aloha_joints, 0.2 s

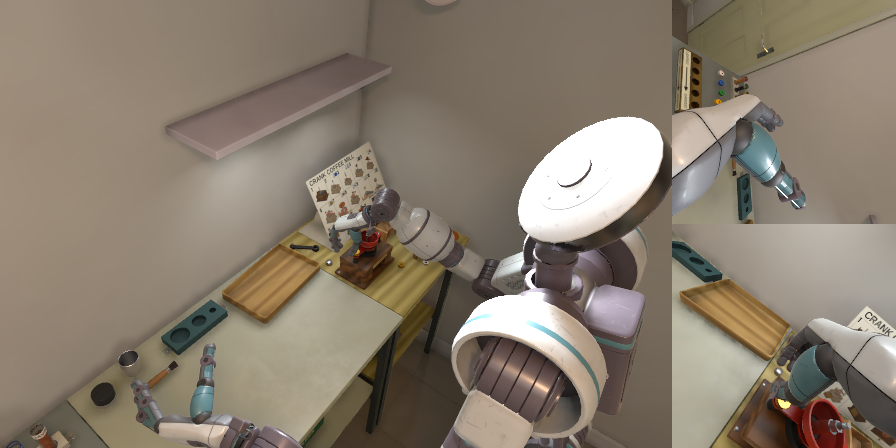R joints 37 25 -14 111 26 -87 12, 698 -220 939, 0 0 -100, 98 18 0, 30, tips 26 34 153, 34 85 155, 9 84 154. L joints 15 20 48 134 49 -66 97, 541 543 1251, 88 -47 11, -47 -80 36, 119, tips 21 14 152, 30 -130 154, 6 -130 154. Torso joints 529. Base. Camera 38 754 2001, 46 -63 -63, -79 -61 4
[0.267, 0.348, 0.838, 2.333, 0.857, -1.158, 1.696, 1.00, 0.021, 0.014, 0.152, 0.030, -0.130, 0.154, 0.006, -0.130, 0.154, 0.642, 0.436, -0.238, 1.931, 0.445, -1.511, 0.211, 0.25, 0.026, 0.034, 0.153, 0.034, 0.085, 0.155, 0.009, 0.084, 0.154, 0.529, 0.000, 0.000, 0.000]

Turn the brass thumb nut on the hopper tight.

[0.268, 0.348, 0.837, 2.334, 0.856, -1.158, 1.697, 1.00, 0.021, 0.013, 0.152, 0.030, -0.130, 0.154, 0.006, -0.130, 0.154, 0.645, 0.450, -0.222, 1.907, 0.467, -1.493, 0.190, 0.24, 0.022, 0.036, 0.152, 0.034, 0.085, 0.155, 0.009, 0.084, 0.154, 0.529, 0.000, 0.000, 0.000]
